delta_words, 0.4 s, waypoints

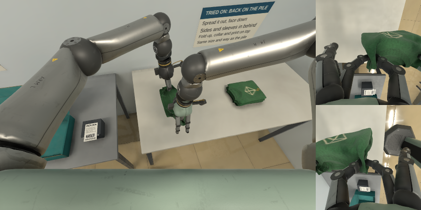R 95 543 290, -2 99 13, 20 13 -97, 1, tips 0 -22 144, 23 83 143, 0 -3 144, -23 78 145. L 55 537 464, 16 99 -5, 20 -8 -98, 2, tips 0 20 144, 23 -78 145, 0 1 144, -23 -87 141. Base. Head 0 57. Camera 845, 0 84 54, 100 0 0

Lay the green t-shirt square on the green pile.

R left 2 near 1 close 1t500527488i500505496m500468474 L left 2 near 1 close 2t500473487i500499500m500534473r500499499 B503492500
